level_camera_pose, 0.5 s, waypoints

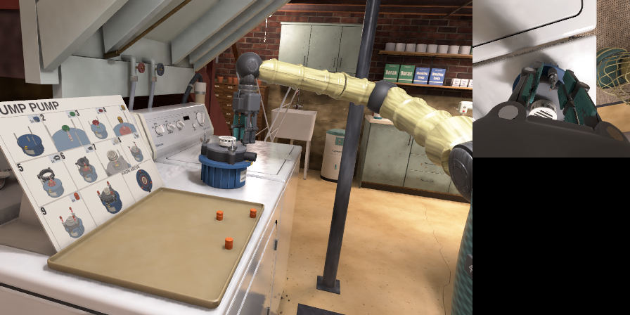R 39 196 1085, 0 100 -1, 68 -1 -73, 39. Camera 342, 2 24 97, 100 -7 0
R510549521500600499568499427039

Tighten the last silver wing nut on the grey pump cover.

R510549521499600499597500477039
